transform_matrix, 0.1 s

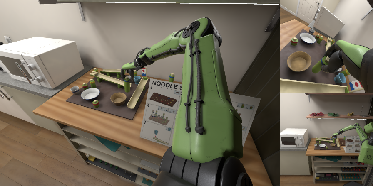R 585 -490 148, 16 4 -99, 98 14 17, 28, tips 15 24 124, 24 67 125, 6 67 125, -10 42 57. Base. Head -49 39. Camera 107 -65 552, 51 -58 -63, -75 -66 0
matrix: -0.143 0.976 0.162 0.585 0.990 0.139 0.040 -0.490 0.016 0.166 -0.986 0.148; gripper: 0.028; thumb: 0.015 0.024 0.124; index: 0.024 0.067 0.125; middle: 0.006 0.067 0.125; ring: -0.010 0.042 0.057
base: 0.000 0.000 0.000
head: -0.855 0.684

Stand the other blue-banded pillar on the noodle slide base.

matrix: -0.174 0.969 0.177 0.590 0.985 0.168 0.048 -0.509 0.017 0.182 -0.983 0.187; gripper: 0.013; thumb: 0.017 0.044 0.119; index: 0.022 0.057 0.122; middle: 0.006 0.058 0.122; ring: -0.010 0.042 0.056
